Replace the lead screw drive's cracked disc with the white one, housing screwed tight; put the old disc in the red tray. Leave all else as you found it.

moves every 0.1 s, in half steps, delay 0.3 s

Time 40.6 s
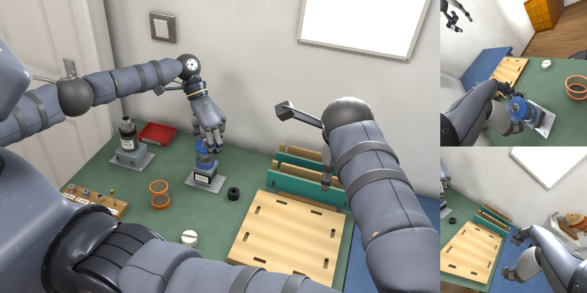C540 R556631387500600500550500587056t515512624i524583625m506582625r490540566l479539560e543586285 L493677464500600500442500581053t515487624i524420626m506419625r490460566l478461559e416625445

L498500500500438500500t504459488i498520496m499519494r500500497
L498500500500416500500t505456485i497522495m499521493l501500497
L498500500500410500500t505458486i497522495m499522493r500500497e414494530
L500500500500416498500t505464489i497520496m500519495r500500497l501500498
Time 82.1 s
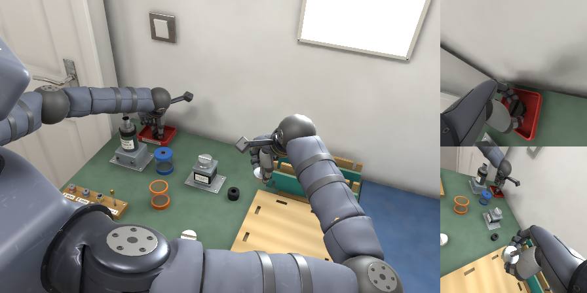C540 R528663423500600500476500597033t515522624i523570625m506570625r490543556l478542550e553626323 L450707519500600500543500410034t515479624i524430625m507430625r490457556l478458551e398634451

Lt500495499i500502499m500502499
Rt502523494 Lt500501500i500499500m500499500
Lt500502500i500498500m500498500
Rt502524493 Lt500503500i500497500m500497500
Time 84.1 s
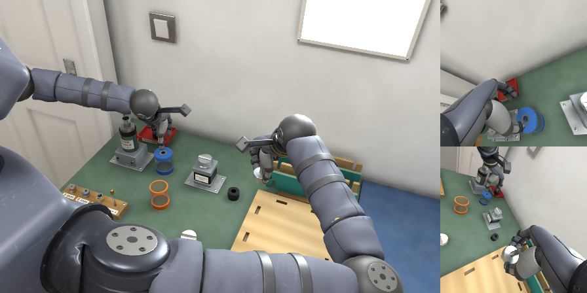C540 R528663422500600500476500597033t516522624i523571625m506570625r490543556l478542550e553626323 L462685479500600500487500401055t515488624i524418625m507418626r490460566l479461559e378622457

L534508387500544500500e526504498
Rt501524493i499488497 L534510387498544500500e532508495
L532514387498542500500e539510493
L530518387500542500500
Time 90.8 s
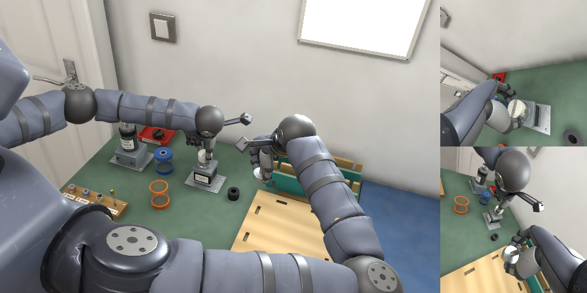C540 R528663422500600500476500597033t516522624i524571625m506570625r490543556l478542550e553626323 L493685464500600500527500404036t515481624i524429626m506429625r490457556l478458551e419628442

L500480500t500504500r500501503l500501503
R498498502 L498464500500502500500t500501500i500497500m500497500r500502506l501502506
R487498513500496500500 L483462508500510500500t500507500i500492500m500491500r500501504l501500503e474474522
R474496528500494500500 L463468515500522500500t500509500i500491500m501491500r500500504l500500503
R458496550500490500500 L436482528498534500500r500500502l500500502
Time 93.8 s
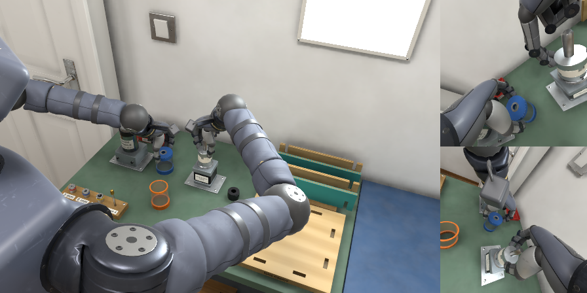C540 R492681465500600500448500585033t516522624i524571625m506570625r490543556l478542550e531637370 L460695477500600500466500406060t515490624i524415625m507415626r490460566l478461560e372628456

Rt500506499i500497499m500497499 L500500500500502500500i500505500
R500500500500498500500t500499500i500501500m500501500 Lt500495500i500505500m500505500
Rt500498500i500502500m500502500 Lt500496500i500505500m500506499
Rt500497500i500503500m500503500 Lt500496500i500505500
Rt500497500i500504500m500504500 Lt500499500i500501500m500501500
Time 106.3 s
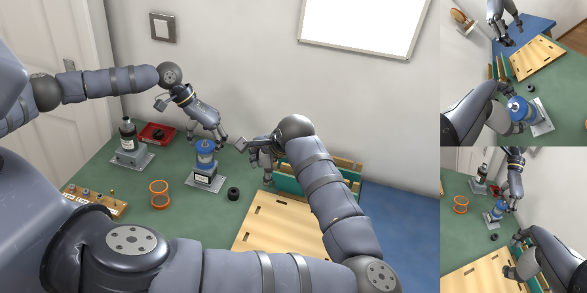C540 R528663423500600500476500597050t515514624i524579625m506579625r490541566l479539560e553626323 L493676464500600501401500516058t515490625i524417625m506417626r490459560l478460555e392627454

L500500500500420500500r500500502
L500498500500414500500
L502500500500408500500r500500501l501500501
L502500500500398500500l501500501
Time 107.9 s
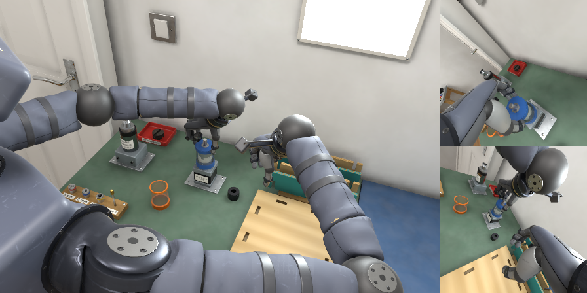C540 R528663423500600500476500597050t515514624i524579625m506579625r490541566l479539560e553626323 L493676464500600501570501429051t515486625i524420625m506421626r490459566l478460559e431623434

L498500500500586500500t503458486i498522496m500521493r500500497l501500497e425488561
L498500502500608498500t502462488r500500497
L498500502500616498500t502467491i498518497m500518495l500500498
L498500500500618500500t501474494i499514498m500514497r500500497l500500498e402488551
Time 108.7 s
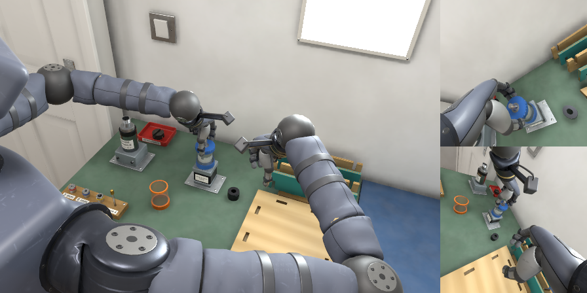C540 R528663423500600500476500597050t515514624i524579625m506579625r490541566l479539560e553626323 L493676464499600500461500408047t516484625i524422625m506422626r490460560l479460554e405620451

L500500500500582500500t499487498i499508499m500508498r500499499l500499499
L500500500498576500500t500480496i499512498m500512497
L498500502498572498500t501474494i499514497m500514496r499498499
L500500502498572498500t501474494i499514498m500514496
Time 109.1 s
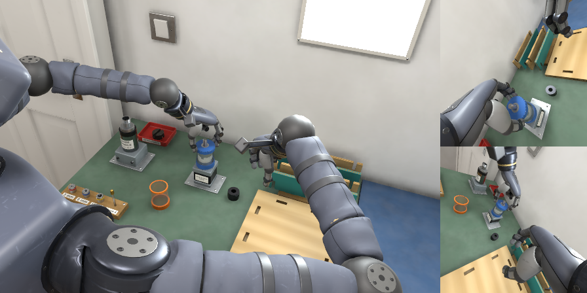C540 R528664423500600500476500597050t515514624i524579625m506579625r490541566l479539560e553627323 L493676464500600501409500458049t515485625i524421626m506421626r490459557l478459552e391617456

L500500502500574500500
L500500500500576500500t500476495i498513498m500513497
L500500500500576500500t500477495i498512498e558532477
L500500500500576500500t500479495m500512497
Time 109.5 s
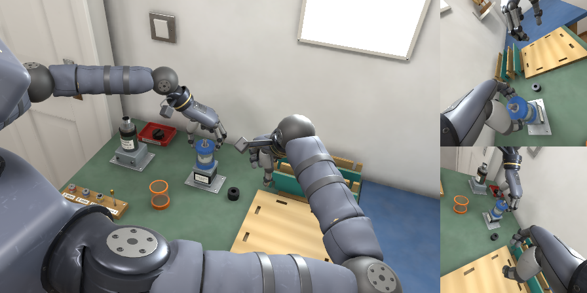C540 R528663423500600500476500597050t515514624i524579625m506579625r490541566l479539560e553627323 L493676464500600500402500519047t515484624i524422625m506422625r490457556l478458551e392623455

L500500502500576500500t500480496i499511498m500511497
L500500502500570500500t500485498i499508499m500508498
L500500500500542500500t500495500i500503500m500503500
Lt500501500i500499500m500499500
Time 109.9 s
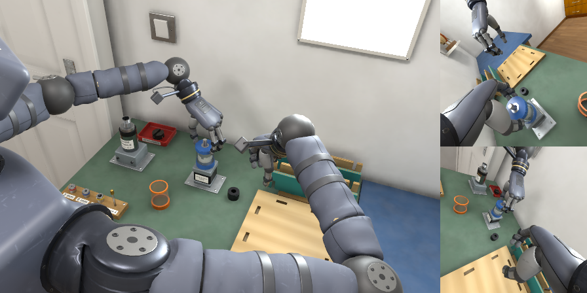C540 R528663423500600500476500597050t515514624i524579625m506579625r490541566l479539560e553626323 L493677464500600500427500569047t515484624i524422625m506422625r490457556l478458551e408627449

L500500500502494500500t500501500i500497500m500497500
L498500502502480500500t500502500i500496500m500496500
L498500502502454500500t500503500i500496500m500496500
L500500500500428500500t500504500r500502503l500501502
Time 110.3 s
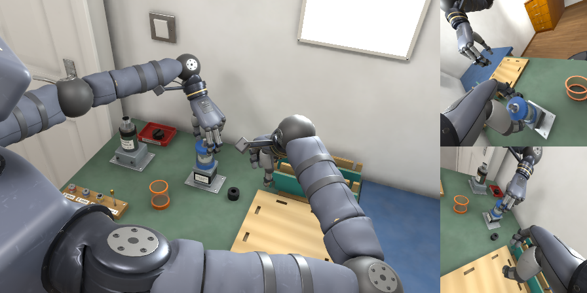C540 R528663423500600500476500597050t515514624i524579625m506579625r490541566l479539560e553626323 L493677464500600500440500580052t515487624i524420625m506421625r490457556l478458551e415625445

L498500500500418500500t500502500r500501503l501502505e410508532
L498500500500418498500r500502506l500501504
L500498498500418498500m501500500r500500504
L502498496498420500500i499500500r500500504l500500502
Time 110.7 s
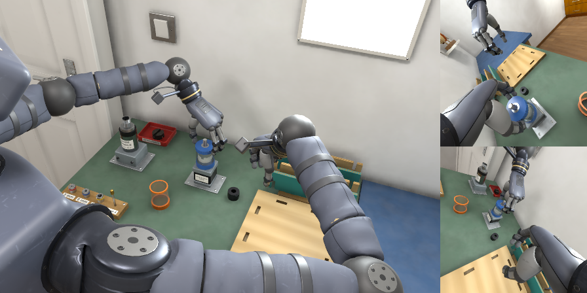C540 R528663423500600500476500597050t515514624i524579625m506579625r490541566l479539560e553626323 L493677464499600500414499551058t515490625i524417625m506417625r490458558l478459552e403628450

L502498498498422500500r500500502
L500500500500422500500r500500502l501500502
L500500500500418498500r500500502
L500500500500414498500l501500502
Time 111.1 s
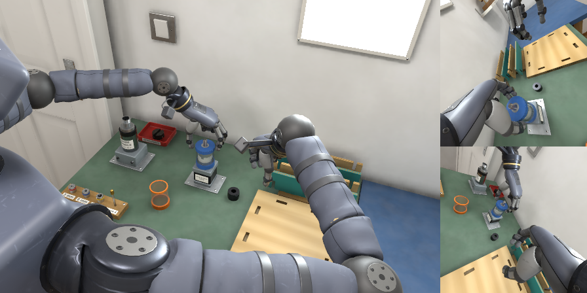C540 R528663423500600500476500597050t515514624i524579625m506579625r490541566l479539560e553626323 L493677464499600500400499493059t515490625i524417625m507417625r490459563l478460557e390626455

L502500500500408500500r500501501
L502500500500400502500r500501501l500501501
L502500500500394500500e580506473
L500500502500392500500
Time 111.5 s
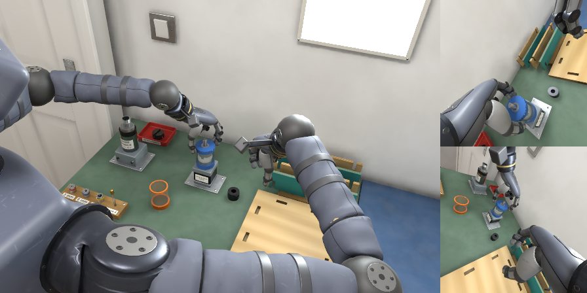C540 R528663423500600500476500597050t515514624i524579625m506579625r490541566l479539560e553626323 L492677464500600500423500436059t515490625i523417625m507417625r490459565l479460559e391624455

L498500500500392502500
L498500498500392502500e596500447
L500502498500394502500e597480441
L500500498498398502500e593472436
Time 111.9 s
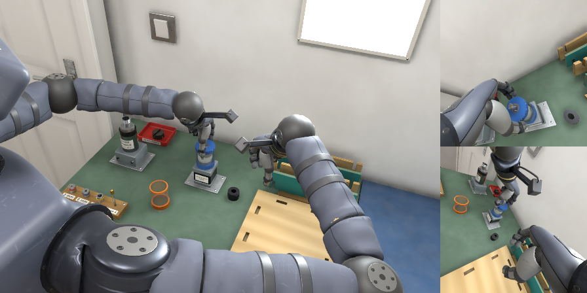C540 R528663423500600500476500597050t515514624i524579625m506579625r490541566l479539560e553626323 L493676464501600500491500400059t515490625i523417625m507417625r490460566l478461559e406626449

L500500498498420502500e573474441
L498498498500460502500
hold
hold
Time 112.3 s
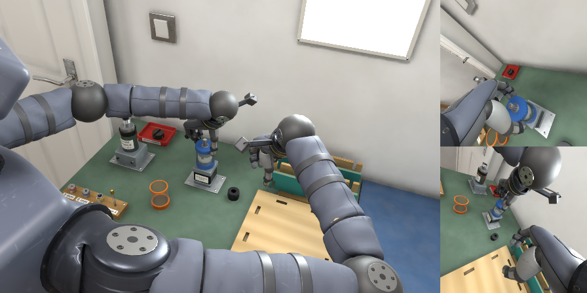C540 R528663423500600500476500597050t515514624i524579625m506579625r490541566l479539560e553626323 L493677464500600500563500422059t515490625i523417625m507417625r490460566l478461559e427623437

hold
Lt500495500i500505500m500505500
L502500500500502500500
Li500505500m500505500
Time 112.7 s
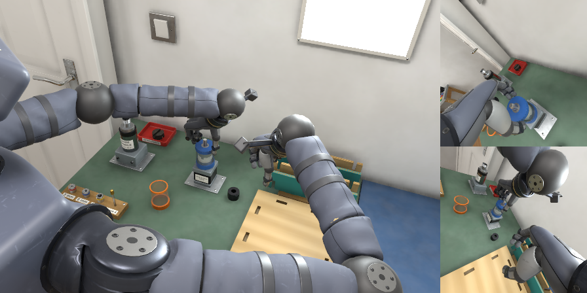C540 R528663423500600500476500597050t515514624i524579625m506579625r490541566l479539560e553626323 L492676464500600500570500429059t515490625i523417625m507417625r490460566l478461559e431621433

L500500500500504500500t500496500i500501500m500501500
L500500500500518500500t500492499i500504500m500504499
L500500500500540500500t501474495i499512498m499513497r500500497l501500498
L500500502500572498500t503459487i498521495m499521493
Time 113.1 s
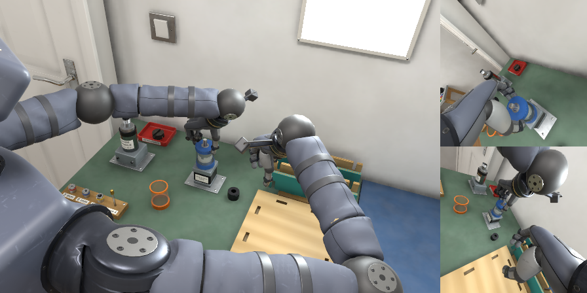C540 R528663423500600500476500597050t515514624i524579625m506579625r490541566l479539560e553626323 L493677464500600500569500428051t515487625i523421625m507420626r490460566l478461559e431621434

L500500502500602498500t504457485i498523495m499523493r500500497l501499497e410484568
L498500500500616500500t505459486r500500497
L498500500500618500500t505463488i499520496m500519494l501499498e400482555
L500500500498618500500t503469492i499517497m501516496r500500497l500500498
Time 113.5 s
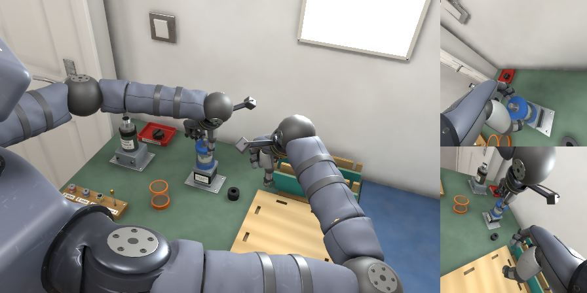C540 R528663422500600500476500597050t515514624i524579625m506579625r490541566l479539560e553626323 L493677464500600500535500406047t514484624i523422625m505422625r490460564l479461558e423621440

L500500500500618500500t502477495i499513498m501512497l500500498e411492534
L500500500500606500500t501484497i499509499m501509498r500499497l500500498e432490522
L500500500500592498500t500488498i499507499m500507498r500499497l500499498e451486514
L500500498498584498500t500492499i499506499m500506499l500499498
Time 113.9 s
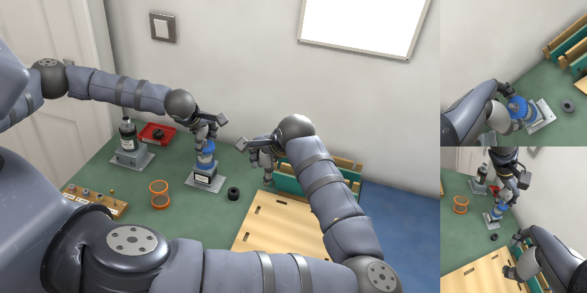C540 R528663423500600500476500597050t515514624i524579625m506579625r490541566l479539560e553626323 L492677464499600500449499414047t515484624i524422625m506422625r490460560l479460555e402617452

L500500498498576500500t500490499r500499498l500499498
L500500500498572500500t501484498i499510499m500510498
L500500500498570498500t502474494i499515498m500515496r500498500
L500500498500572498500t503468492i499518497m500517495r500499500
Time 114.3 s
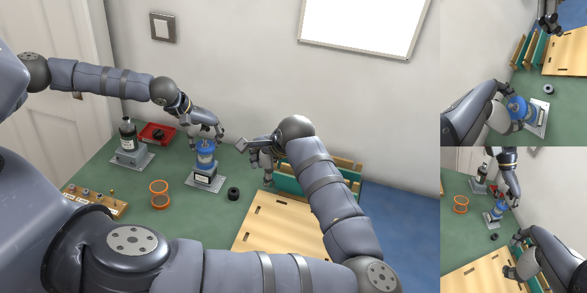C540 R528664423500600500476500597050t515514624i524579625m506579625r490541566l479539560e553626323 L493677464499600500404500472049t515485624i523421625m506421625r490459557l478459552e390616456

L500500498500576500500t503469492i499517497
L500500500500576500500t503472493i499515497m500515496r499499499e552544479
L500500498500576500500t503474494i498514498m500514497
L498500498500576500500t502476495i498513498m501512497
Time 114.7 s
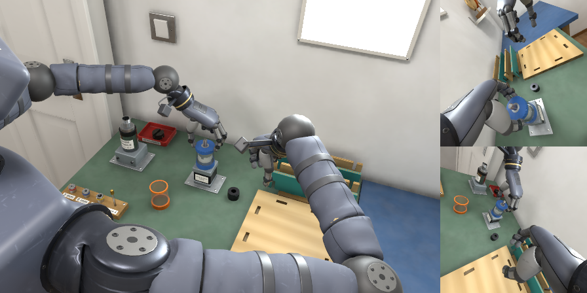C540 R528663423500600500476500597050t515514624i524579625m506579625r490541566l479539560e553626323 L493677464500600500402500519047t515484624i524422625m506422625r490457557l478459551e391621455

L500500500502576500500t502479496i499512498m501511497
L500500498502558500500t501489499i500506500m500506499
Lt500499500i501500500m499500500
L498500500500502500500t500501500i500498500m499498500
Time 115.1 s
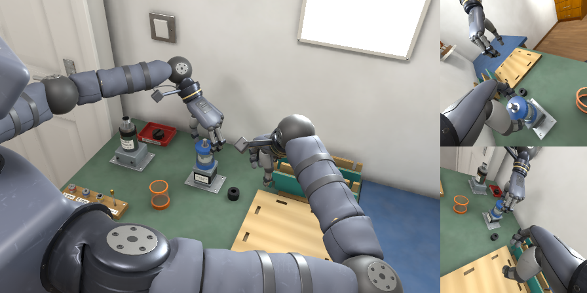C540 R528663423500600500476500597050t515514624i524579625m506579625r490541566l479539560e553626323 L493677464500600499427501569047t515484624i523422625m506422625r489457556l478459551e405627450

L496500502500490500500t500501500i500496500m500497500
L498500502502468502500t500502500i500496500m500496500
L498500500502440502500t500505500i500496500m500495500r500501502l500500501
L498500500500422500500t500503500i500498500m501497500r500502506l501503503e405508538
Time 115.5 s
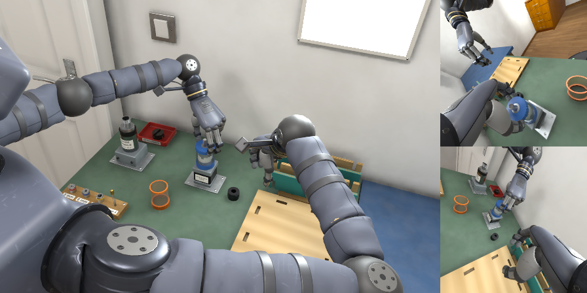C540 R528663423500600500476500597050t515514624i524579625m506579625r490541566l479539560e553626323 L493677464500600499440501580051t514487624i524421625m505421625r489457556l478459551e415625445

L498500500500418498500m501499500r500501504l501502505
L498498500500420498500t501499500r501503504l500501503
L500498500500424498500r501502504l500500502
L502498498500424498500r500501504l501500502
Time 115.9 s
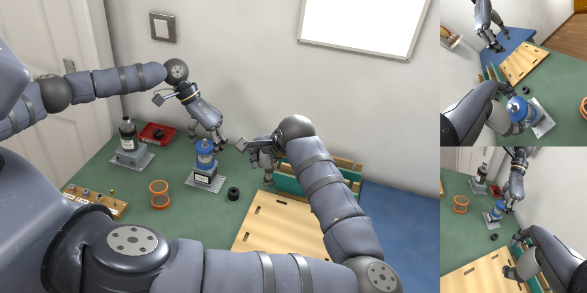C540 R528664423500600500476500597050t515514624i524579625m506579625r490541566l479539560e553626323 L493677464499600500411499545059t514491625i524417625m506416625r490458560l478461553e401627451

L502500498500424500500r500499503l501500502
L500500500498426500500
L500500500498422500500r500500501l500500502
L500498500500414500500
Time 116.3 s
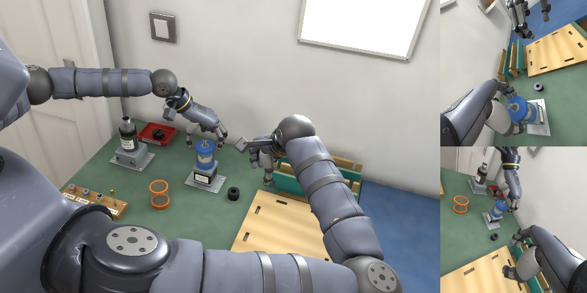C540 R528663423500600500476500597050t515514624i524579625m506579625r490541566l479539560e553626323 L493677464500600501401500489058t515490625i524417625m506416625r490460565l479461557e390623455

L502498500502406500500l500500502
L502500500500396500500
L500502500500386500500
L500500502500382500500e601510457
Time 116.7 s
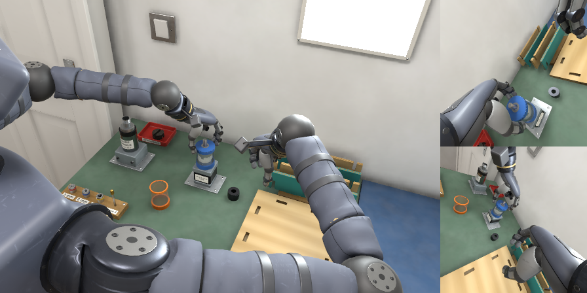C540 R528663423500600500476500597050t515514624i524579625m506579625r490541566l479539560e553626323 L492677464500600500431500427058t515490625i524417625m506416625r490460566l479461559e395621454

L500500500500380502500
L500502498500382502500e605504437
L500502496500388502500t500498500i500503500m500503500e598492431
L498498498500416502500t500495500i500505500m500505500
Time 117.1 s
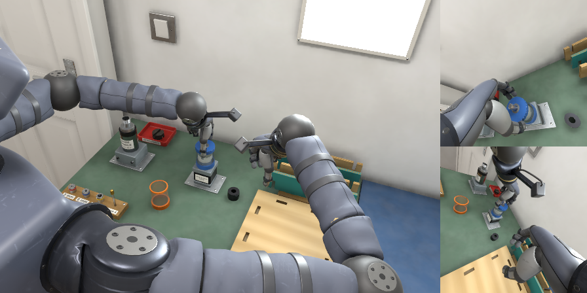C540 R528663423500600500476500597050t515514624i524579625m506579625r490541566l479539560e553626323 L493676465501600500500500400058t515490625i524417625m506416625r490460566l479461560e409623449

L498498496498450502500i500505500m500505500
L496500498498478500500t500496500i500505500m500501500
L498502500t500497500i499502500m500502500
L500502500500514500500t502478496i499510498m500510497r500500498l500500498
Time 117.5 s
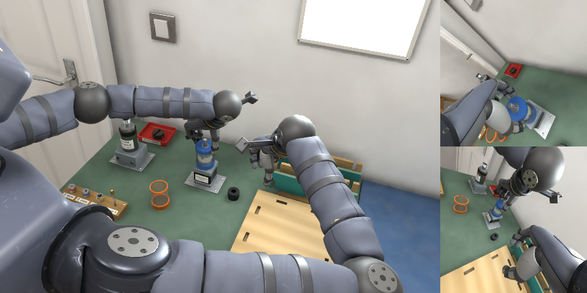C540 R528664422500600500476500597050t515514624i524579625m506579625r490541566l479539560e553627323 L493677464500600500568500426051t515487625i524421625m506420625r490460566l479461560e430623434

L500500500500534502500t503461489i498518496m499518494r500500497
L500500500500564500500t504456485i498523495m499521493r500500497l501500497e444488549
L500500502500594500500t504460487i498521495m500519494r500500497
L498500502500610500500t504463489i498521496m501519495r500500497l501499497
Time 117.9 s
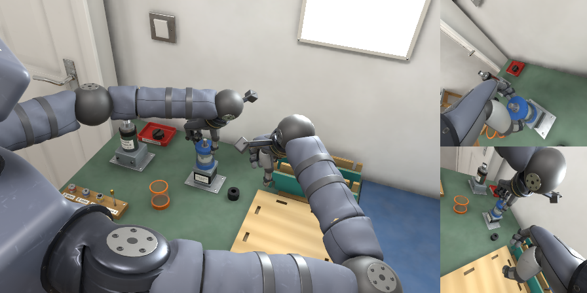C540 R528663422500600500476500597050t515514624i524579625m506579625r490541566l479539560e553627323 L493677464500600500564500423048t515484624i524422625m506422625r490460565l479461559e430623434

L498500502500616500500t504468491i498518497m501516496r500500497e397484559
L500500502500620500500t502475494i498514498m500512497r500500497l500500498
L500500500498620500500t501482497i499510499m500509499r500499497l500500498
L500500500498610500500t501487498i499508499m500507499l500500498e422492525
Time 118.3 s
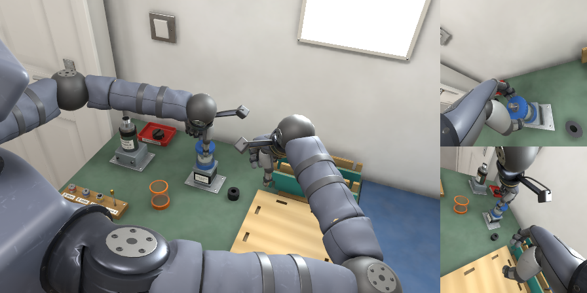C540 R528663422500600500476500597050t515514624i524579625m506579625r490541566l479539560e553627323 L493677464500600500499500400046t515484624i524422625m506422625r490460561l479460555e415621446

L500500500500596498500t500491499i499506499m500505499r500499498l500499498e443482517
L500502500500586498500t500493499i499505499m500504499
L500500500500580498500t500489499i499507499m500506499r499499499l500499499
L500500500498576498500t501482497i499511499m500510498r499498500
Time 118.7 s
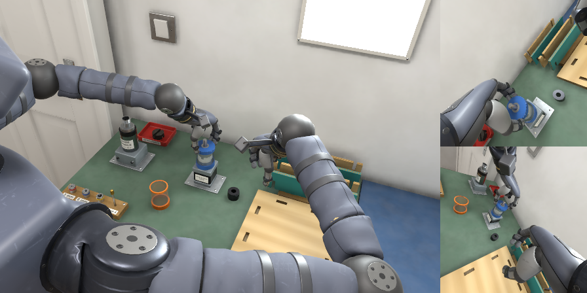C540 R528663423500600500476500597050t515514624i524579625m506579625r490541566l479539560e553626323 L492677464499600500424499435048t515485624i524422625m506422625r490459558l479460553e395619454

L500500500498572500500t502472494i499516498m500514497
L500500500500572500500t502469492i499517497m500515496r500499499
L500500498500576500500t502470493m500514496
L500500498500578500500t502473494i498515498m500512497l500499499e549534482
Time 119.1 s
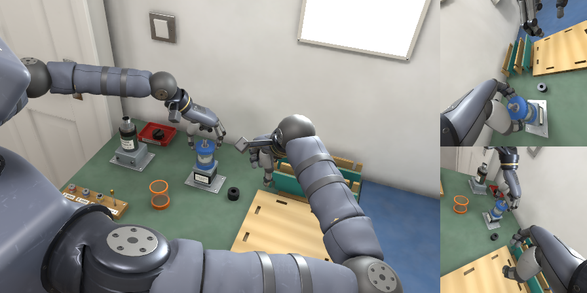C540 R528663423500600500476500597050t515514624i524579625m506579625r490541566l479539560e553626323 L493677464500600500401500488047t515485624i524422625m506422625r490458557l478459552e389619456

L500500498500578500500t502477495i498513498m501511497e564530474
L500500498500576500500t502480496i499511498m501509498
L500500500502574500500t501483497i499509498m501508498
L498500500502564500500t501485498i499508499m500506499
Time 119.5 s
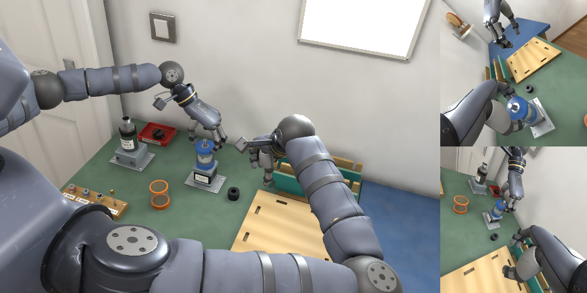C540 R528663423500600500476500597050t515514624i524579625m506579625r490541566l479539560e553626323 L493677464500600500410500543047t515485624i524423626m505423625r490457556l478458551e396626453

L498500498500534500500
L498500500500510500500t502482497i499509499m500508498
Lt502479496i499510498
L498500500t502478496m500509498
